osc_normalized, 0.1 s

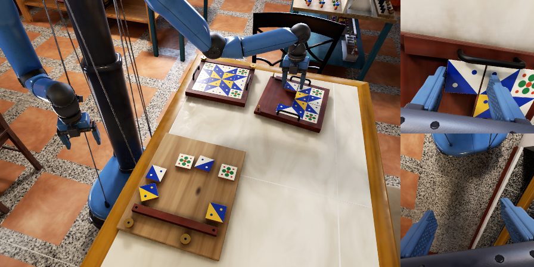R 312 -68 1022, 0 0 -100, 0 100 0, 94. L 193 790 1057, 8 11 -99, 59 79 13, 61. Base. Camera 1034 204 1793, -65 14 -74, 21 98 1

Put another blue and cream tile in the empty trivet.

[0.000, 0.000, 0.000, 0.000, 0.000, 0.000, -1.00, 0.000, 0.000, 0.000, 0.000, 0.000, 0.000, -0.30, 0.000, 0.000, 0.000]
